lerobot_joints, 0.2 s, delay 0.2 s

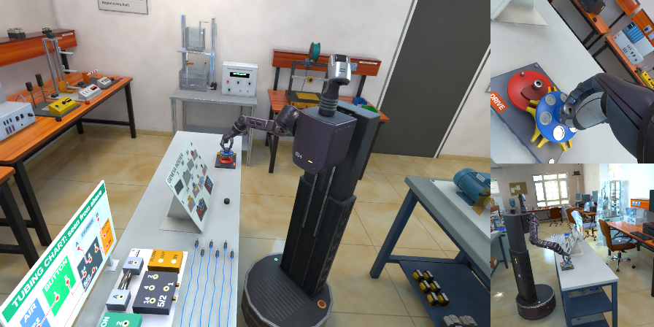R joints -51 35 73 64 90 -61 -60, 27 -647 72, 0 0 -100, 91 -42 0, 18, tips 14 25 105, 19 55 105, 3 54 104, -8 34 56, -18 33 50. Torso joints 741. Base. Camera 934 577 868, -57 -65 -51, -78 61 9
{"j1.pos": -51.1, "j2.pos": 35.0, "j3.pos": 73.3, "j4.pos": 63.9, "j5.pos": 90.1, "j6.pos": -61.3, "j7.pos": -59.6, "grip.pos": 22, "thumb_x.pos": 13.8, "thumb_y.pos": 24.8, "thumb_z.pos": 105.5, "index_x.pos": 18.6, "index_y.pos": 55.5, "index_z.pos": 104.7, "middle_x.pos": 3.3, "middle_y.pos": 54.4, "middle_z.pos": 104.2, "ring_x.pos": -8.3, "ring_y.pos": 33.7, "ring_z.pos": 55.8, "little_x.pos": -18.3, "little_y.pos": 32.9, "little_z.pos": 49.7, "t1.pos": 741.0, "forward.pos": 0.0, "left.pos": 0.0, "turn_left.pos": 0.0}

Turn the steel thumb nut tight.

{"j1.pos": -51.6, "j2.pos": 33.7, "j3.pos": 72.8, "j4.pos": 67.0, "j5.pos": 87.6, "j6.pos": -58.4, "j7.pos": -53.3, "grip.pos": 2, "thumb_x.pos": 13.5, "thumb_y.pos": 49.4, "thumb_z.pos": 97.9, "index_x.pos": 17.7, "index_y.pos": 44.8, "index_z.pos": 101.8, "middle_x.pos": 3.3, "middle_y.pos": 43.7, "middle_z.pos": 99.2, "ring_x.pos": -8.4, "ring_y.pos": 33.7, "ring_z.pos": 56.0, "little_x.pos": -18.2, "little_y.pos": 32.9, "little_z.pos": 49.6, "t1.pos": 740.9, "forward.pos": 0.0, "left.pos": 0.0, "turn_left.pos": 0.0}
